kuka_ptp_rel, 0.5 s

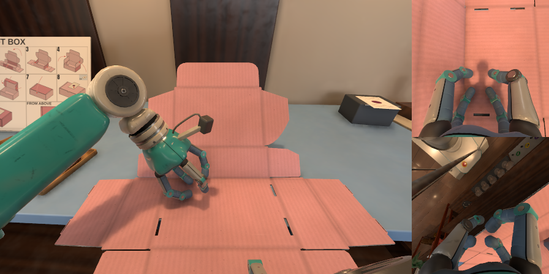R joints 40 18 -85 127 25 -109 103, 215 -53 840, 26 0 -96, 96 3 26, 6, tips 0 0 123, 19 0 91, 0 19 91, -19 0 91. L joints 26 7 -26 95 42 -92 88, 420 31 862, 4 -50 -86, -70 -63 34, 37, tips 0 27 123, 26 0 123, 0 -23 122, -22 0 122. Torso joints 511. Base. Head 2 31. Camera 164 3 1127, 85 2 -52, 3 -100 0

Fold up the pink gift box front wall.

R: PTP_REL {A1 5.75, A2 1.73, A3 5.96, A4 -2.13, A5 12.50, A6 2.52, A7 -1.63}
R: GRIP(6.2)
L: PTP_REL {A1 0.05, A2 0.00, A3 0.04, A4 -0.08, A5 0.04, A6 0.01, A7 -0.04}
L: GRIP(63.8)
L: SET_middle({middle_x 0.0, middle_y -3.0, middle_z -0.2})
L: SET_ring({ring_x -4.4, ring_y 0.0, ring_z -0.7})
